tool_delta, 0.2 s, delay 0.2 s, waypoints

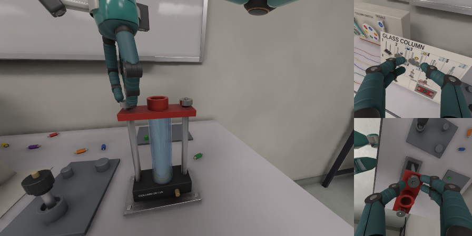R -86 40 216, -1 100 1, -55 -1 84, 30, tips 0 -24 145, 12 23 146, -12 23 147. L -533 -45 76, -44 53 72, 85 0 52, 31, tips 0 25 145, 12 -24 147, -12 -23 146. Base. Head -42 21. Camera 1059, 0 36 93, 100 0 0

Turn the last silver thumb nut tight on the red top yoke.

R499500501501500390502t500499500i500502500m500500500 L499500501500500500501t500500500i500500500m500500500 B500500500 E501500
